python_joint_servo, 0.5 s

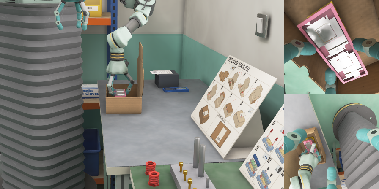R joints 104 34 -98 123 -112 100 58, 397 -121 1129, 0 0 -100, -100 1 0, 86, tips 0 -51 147, 44 25 147, -44 26 147. L joints 69 29 -115 105 -141 74 109, 388 132 813, 0 0 -100, 73 68 0, 56, tips 0 43 142, 27 -18 139, -27 -18 139. Torso joints 498. Base. Camera 1532 -1159 1288, -59 76 -27, 79 62 2
right.servo_j([1.811, 0.595, -1.712, 2.155, -1.957, 1.753, 1.004])
right.gripper.move(0.086)
right.move_thumb(0.000, -0.051, 0.147)
right.move_index(0.044, 0.025, 0.147)
right.move_middle(-0.044, 0.026, 0.147)
left.servo_j([1.207, 0.506, -2.012, 1.826, -2.453, 1.294, 1.907])
left.gripper.move(0.056)
left.move_thumb(0.000, 0.043, 0.142)
left.move_index(0.027, -0.018, 0.139)
left.move_middle(-0.027, -0.018, 0.139)
torso.move(0.498)
base.move(0.000, 0.000, 0.000)

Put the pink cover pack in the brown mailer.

left.servo_j([1.139, 0.484, -2.010, 1.740, -2.477, 1.245, 1.897])
left.gripper.move(0.041)
left.move_thumb(0.000, 0.029, 0.138)
left.move_index(0.028, -0.009, 0.138)
left.move_middle(-0.028, -0.011, 0.138)
